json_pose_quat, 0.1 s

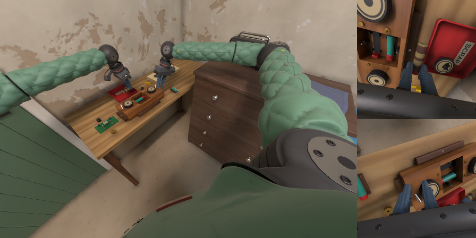R 780 -256 98, -6 38 -92, -31 87 38, 23. L 857 -76 100, 7 -19 -98, 92 39 -1, 16. Base. Head -28 49. Camera 133 -40 541, 57 -31 -76, -48 -88 0
{"right": {"position": [0.780, -0.256, 0.098], "rotation": [0.003, -0.161, 0.967, 0.199], "gripper": 0.023}, "left": {"position": [0.857, -0.076, 0.100], "rotation": [0.083, 0.550, 0.829, -0.061], "gripper": 0.016}, "base": [0.000, 0.000, 0.000], "head": [-0.497, 0.848]}

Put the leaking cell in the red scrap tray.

{"right": {"position": [0.800, -0.308, 0.081], "rotation": [0.053, -0.143, 0.982, 0.109]}, "left": {"position": [0.907, -0.044, 0.090], "rotation": [0.087, 0.543, 0.833, -0.055], "gripper": 0.000}}
